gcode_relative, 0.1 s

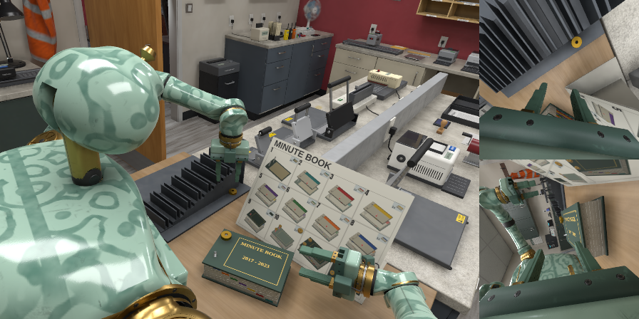R 475 -92 119, -42 89 -16, 8 -14 -99, 60. L 501 266 144, 0 -1 -100, 82 -57 0, 46. Base. Camera -22 -406 715, 55 66 -51, 79 -60 8

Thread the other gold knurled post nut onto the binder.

T2 G91 G1 X13.0 Y12.1 Z-4.0 A0.8 B-0.2 C11.7 S46.2
